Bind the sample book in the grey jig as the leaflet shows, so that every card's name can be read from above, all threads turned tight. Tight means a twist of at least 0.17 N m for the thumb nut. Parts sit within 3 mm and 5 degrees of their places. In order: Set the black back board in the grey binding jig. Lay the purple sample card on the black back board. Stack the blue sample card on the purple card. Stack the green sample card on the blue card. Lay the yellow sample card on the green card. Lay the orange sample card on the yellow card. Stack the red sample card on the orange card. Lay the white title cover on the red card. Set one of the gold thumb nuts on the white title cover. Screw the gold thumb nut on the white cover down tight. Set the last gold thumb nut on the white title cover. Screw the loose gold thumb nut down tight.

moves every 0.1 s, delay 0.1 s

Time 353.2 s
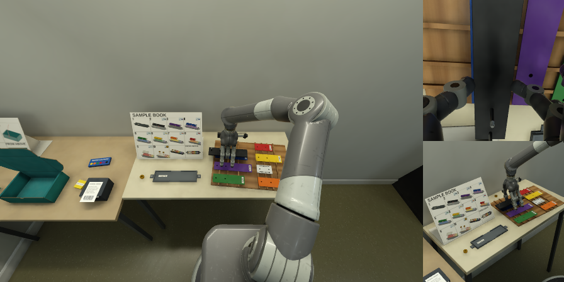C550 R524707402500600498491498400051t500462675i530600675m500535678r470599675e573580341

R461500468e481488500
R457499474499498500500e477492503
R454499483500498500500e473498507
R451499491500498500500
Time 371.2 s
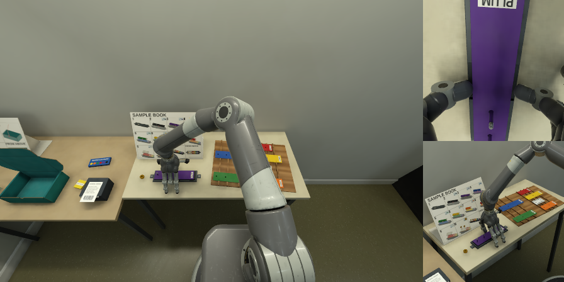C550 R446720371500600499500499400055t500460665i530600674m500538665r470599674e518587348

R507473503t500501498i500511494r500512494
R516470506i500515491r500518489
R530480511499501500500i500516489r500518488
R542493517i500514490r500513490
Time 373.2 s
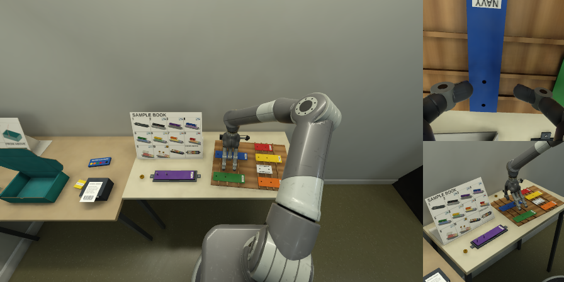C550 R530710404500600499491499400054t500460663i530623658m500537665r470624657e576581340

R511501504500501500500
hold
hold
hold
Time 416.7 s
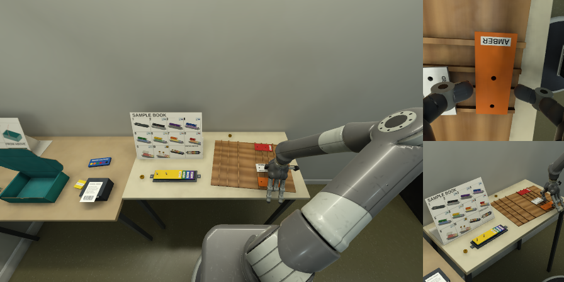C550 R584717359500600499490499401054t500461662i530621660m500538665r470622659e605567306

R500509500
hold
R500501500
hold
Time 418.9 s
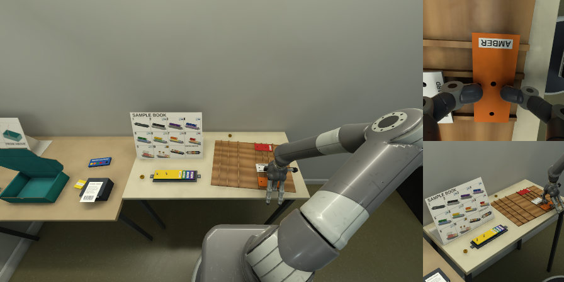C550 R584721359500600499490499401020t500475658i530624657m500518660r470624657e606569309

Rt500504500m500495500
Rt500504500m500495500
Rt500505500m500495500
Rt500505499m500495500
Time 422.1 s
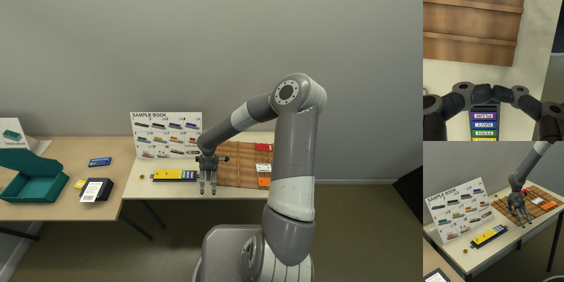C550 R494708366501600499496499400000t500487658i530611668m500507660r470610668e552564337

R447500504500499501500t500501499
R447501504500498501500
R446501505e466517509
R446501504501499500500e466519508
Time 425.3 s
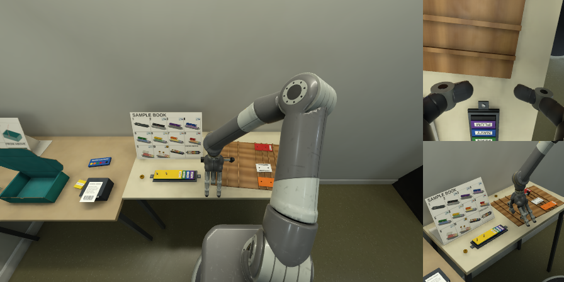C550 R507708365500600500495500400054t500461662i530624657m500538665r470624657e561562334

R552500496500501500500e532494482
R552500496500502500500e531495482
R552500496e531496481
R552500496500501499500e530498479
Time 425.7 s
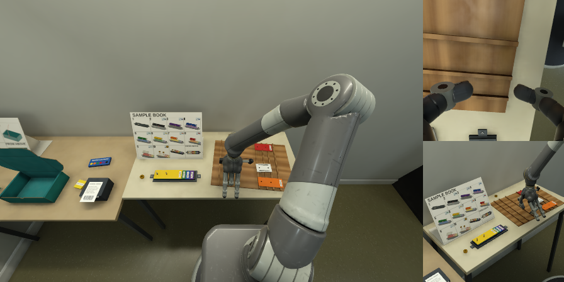C550 R529708363499600500494500400054t500460662i530624657m500538665r470624657e575559326

R551500496
R551500496500502500500
R551501496
R552503496
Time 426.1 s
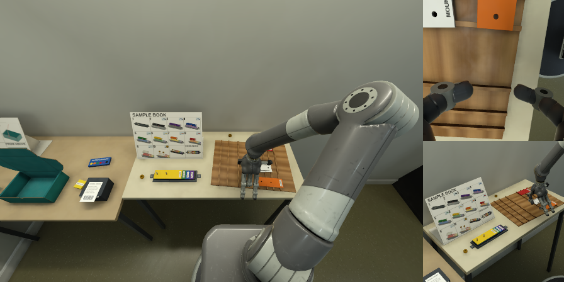C550 R552708361500600500492500400054t500460662i530624657m500538665r470624657e588558316

R551505497e528508480
R546505497500501499500e525509482
R541504497e520507484
R531503497e514505488
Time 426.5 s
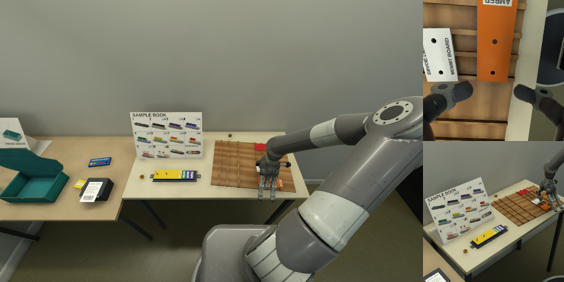C550 R574710360500600500491500400054t500460662i530624657m500538665r470624657e600561307

R522501498500501500500e509503491
R512500499
hold
hold
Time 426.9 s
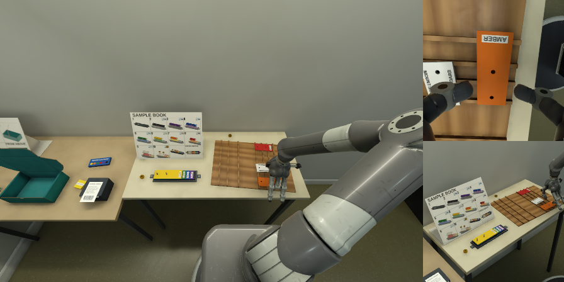C550 R585711359499600500490500400054t500460662i530624657m500538665r470624657e605563302

hold
hold
R500509501
R499518501
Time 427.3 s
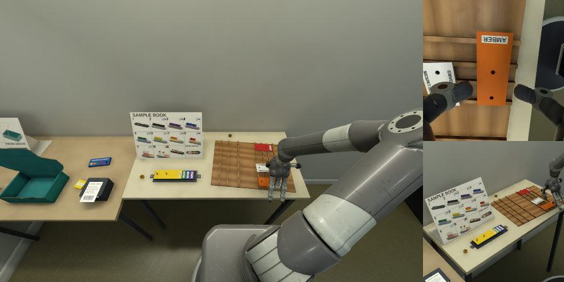C550 R585711359500600500490500400054t500460662i530624657m500538665r470624657e605563303

R499520501
R500517500
R500513499
R500509500
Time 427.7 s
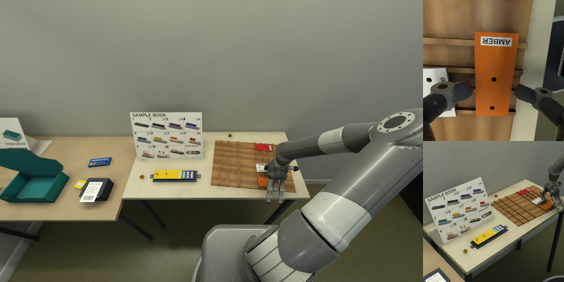C550 R584719359500600499490499400054t500460662i530625657m500538665r470624657e606568307

R500505500
hold
hold
Rt500503497m500495495
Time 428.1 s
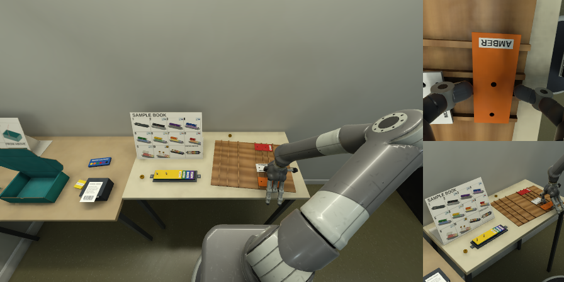C550 R584721359500600500490500400054t500460662i530625657m500538665r470624657e606570309

Rt500505495
Rt500504496m500495497
R500500500m500496499
Rm500495500
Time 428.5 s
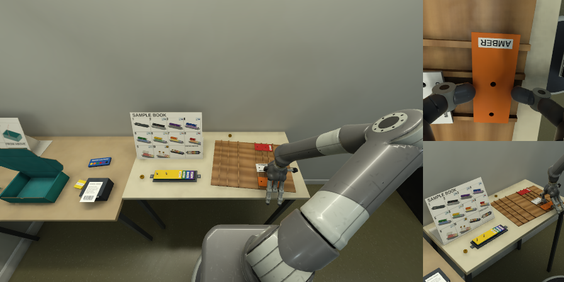C550 R584721359500600500490500400046t500464658i530625657m500533660r470624657e606570309

Rt500499503m500497499
Rt500501503i500497502m500494498r500495504
Rt500504501i500493506m500492497r500493506
Ri500493506m500493497r500492506
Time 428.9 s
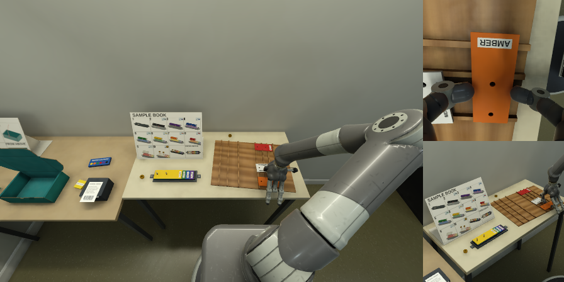C550 R584721359500600500490500400046t500463660i530622659m500532660r470622659e606570309

Rt500505497i500492506m500492497r500492506
Ri500492506r500492506
Ri500492506r500492505
Ri500492505r500492505
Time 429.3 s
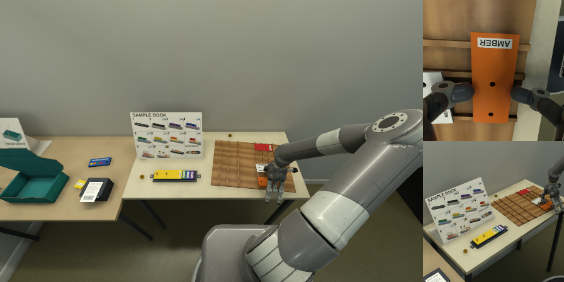C550 R584721359500600500490500401046t500463659i530613667m500532660r470612667e606570309

Rt500506498m500491497r500492505
R500499500i500496502r500492505
R500498500i500494503r500492504
R500496500i500493504r500493504
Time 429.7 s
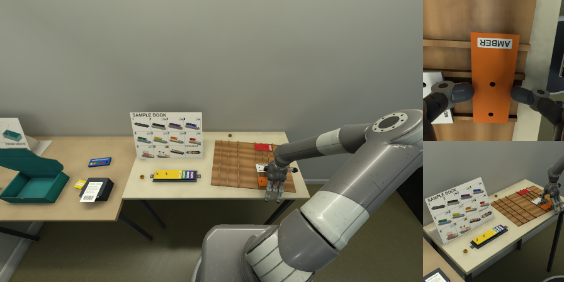C550 R584721359500600500490500401046t500463659i530605671m500532660r470602673e606570309

R500493500r500494503
R500486500i500495502
R498480500
R489474500
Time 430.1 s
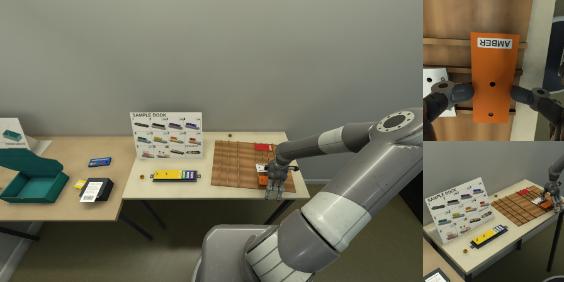C550 R584716359500600500490500401046t500463659i530597675m500532660r470595676e605567307

R478474501i500498501e488483494
R463483503e483488506
R452495504499499500500e477493520
R446500505e473496526
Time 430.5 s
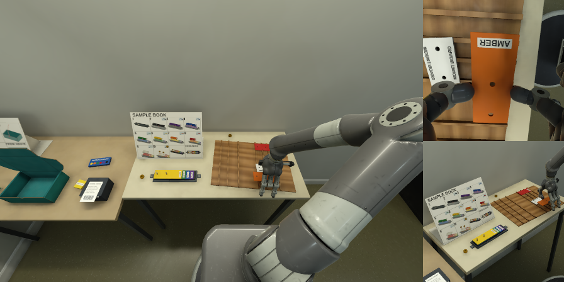C550 R572707360500600500490500400046t500463659i530595676m500532660r470595676e600560306

R445500505500499500500e472497526
R446500503e472499524
R447500503500498500500
R446500505
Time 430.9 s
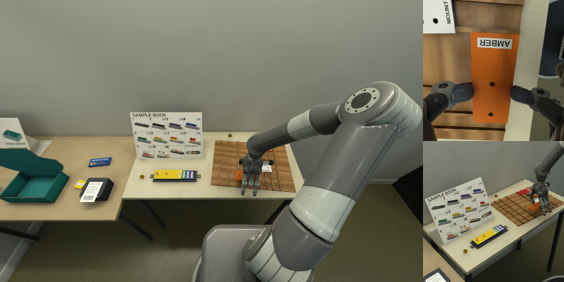C550 R548708362500600499492500400046t500463659i530595676m500532660r470595676e587558317

R446500505500499501500
R446500504500499501500
R446499503e470506520
R446499504500498500500
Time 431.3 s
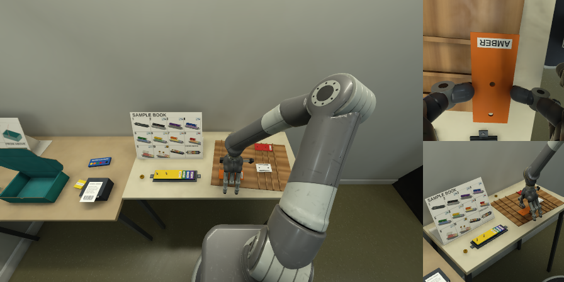C550 R524708364500600499493499400046t500463659i530595676m500532660r470595676e573559327

R446500504
R446500504500498501500
R446500504
R446499504
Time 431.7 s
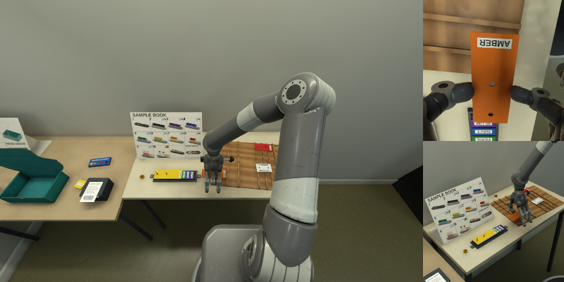C550 R501708366500600499496499400046t500463659i530595676m500532660r470595676e558563335

R445500504501499500500e466513513
R446500504501498500500
R447500504
R447499504500499500500m500492498
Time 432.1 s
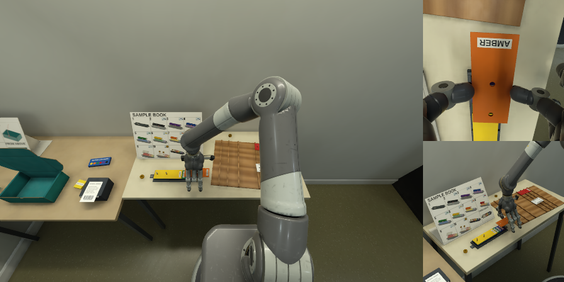C550 R477707368500600499498499400046t500463659i530595676m500532660r470595676e543568341

R446501504t500505498m500494499
R446503504500499501500t500504498i500505497m500495499r500505498
R447504504i500508496r500508496
R451504504501499501500i500509495r500509495
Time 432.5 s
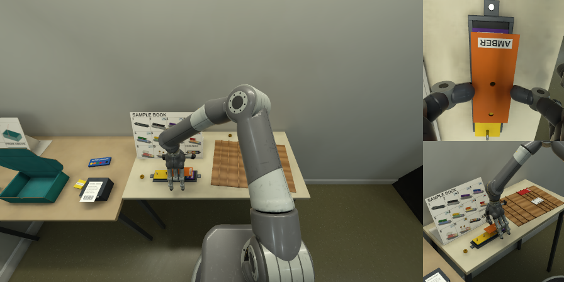C550 R453708369500600498499498400046t500463659i530597675m500532661r470598675e527575344

R457504503i500507496r500507496e470519502
R467503502e478517502
R477501502i500503498r500503498
R488500501
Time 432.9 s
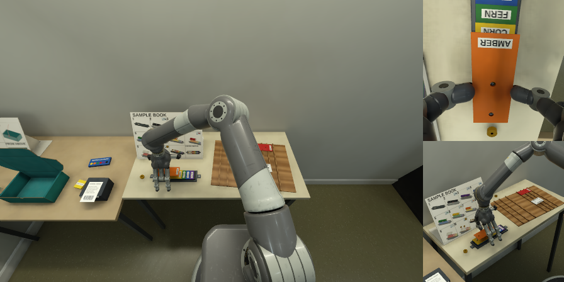C550 R436710371500600499500499400046t500464659i530605671m500532661r470606671e513584345

hold
hold
hold
hold
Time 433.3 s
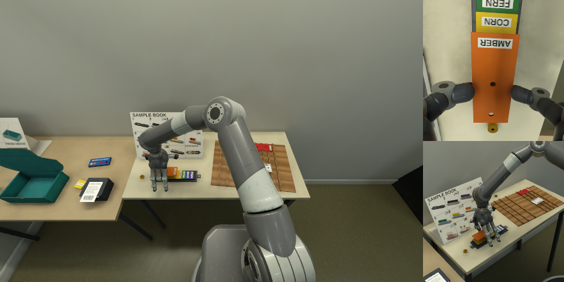C550 R433710371500600499500499400046t500464659i530607670m500532661r470607670e511585345

R500503500498500500500
R500506500497500500500
R500508501498500500500
R500507500
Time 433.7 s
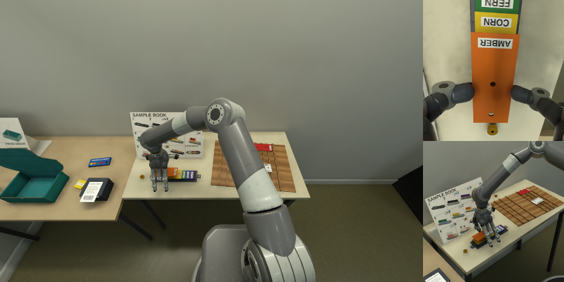C550 R433712371500600497499497400046t500464659i530607670m500532661r470607670e511587346

R500508499
R500509500
R500509500
R500509500
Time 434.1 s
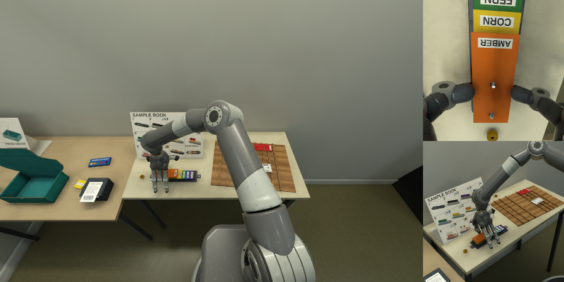C550 R433716371500600496500496400046t500464659i530607670m500532661r470607670e510590347

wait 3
R500500500
Rt500502500i500501500m500496499
Rt500501500i500501500m500499500
Rt500499501i500499500m500501502
Rt500499502i500499500m500502503
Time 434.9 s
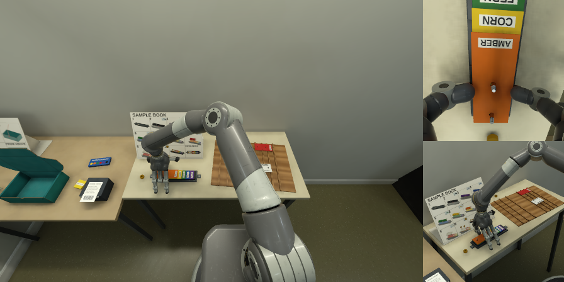C550 R433718371500600496500496400046t500464659i530606670m500533662r470607670e510591347

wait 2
R501498500
R501490500t500498501
R504482501
R515478505t500498502i500507496m500501500r500506496
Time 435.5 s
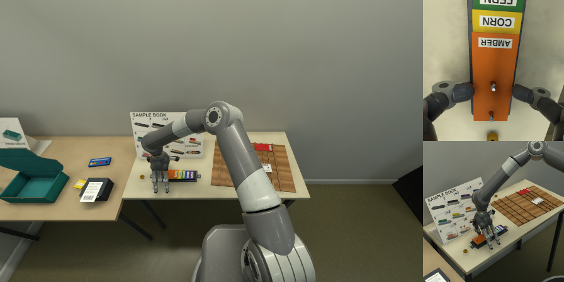C550 R434716371500600497500497400049t500463661i530607669m500535664r470607670e511590347

R529481509i500510494m500502500r500512492
R542489514i500511493r500512491
R549497516499501500500i500510492m500502500r500510492
R551500517i500508494r500507495
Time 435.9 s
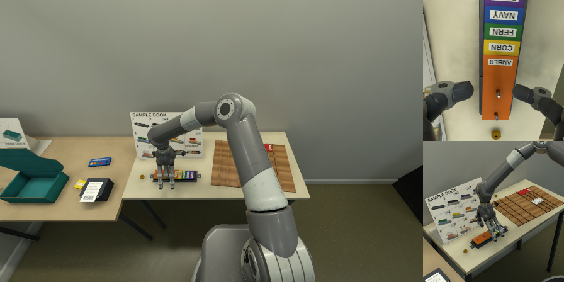C550 R445708375499600497500497400052t500461663i530616664m500536664r470617663e521582347

R551500517500501499500e538494502
R552499517i500503498r500502498
R552500517500501500500
R552501517500502500500
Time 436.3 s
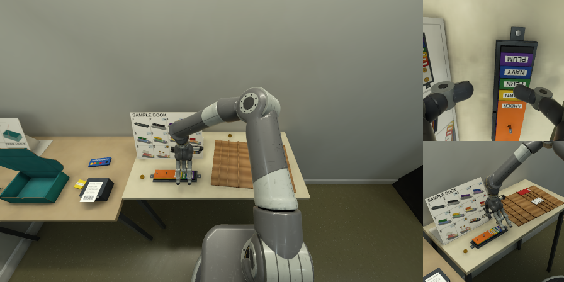C550 R468708382500600497498497400053t500461663i530624657m500537664r470624658e537579347

R551500517i500501499
R551500517
R552500518501501500500
R552500517e534501494
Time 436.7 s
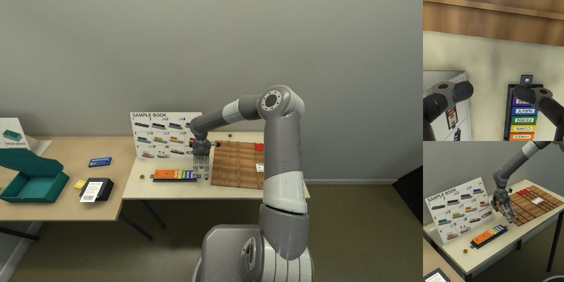C550 R490708390500600497497497400053t500461663i530623658m500537664r470624657e553577345

R551500517500502499500e533503493
R551500517
R551500517500501500500
R552500517501501500500
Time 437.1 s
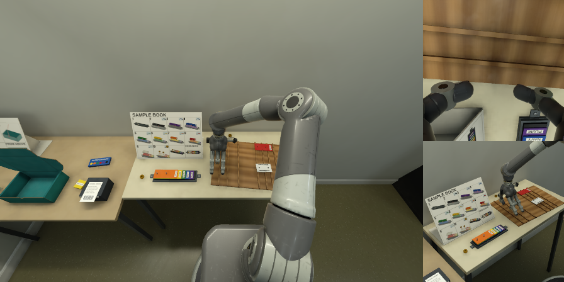C550 R513708397500600498495498400053t500461663i530623658m500537664r470624657e567578342

R552500517
R551500517501502500500
R551500517
R552500517e524511493
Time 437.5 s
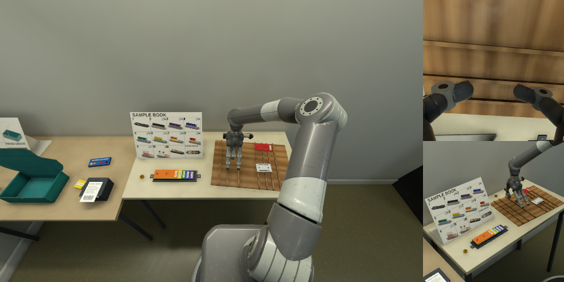C550 R536708405499600499493499400053t500461663i530623658m500537664r470624657e579580338

R551500517500501499500e523513494
R551501517
R551502518501501500500
R551504517501501500500
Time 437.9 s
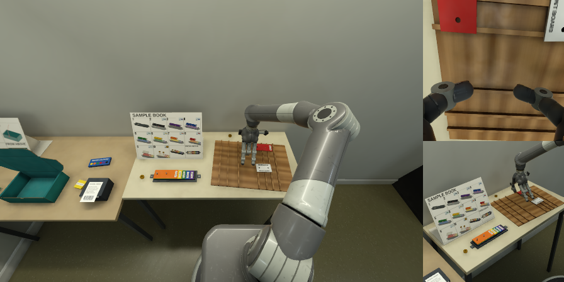C550 R559708412500600498492498400053t500461663i530623658m500537664r470624657e589586336

R550505516
R546504516
R540503514501501499500
R530502510
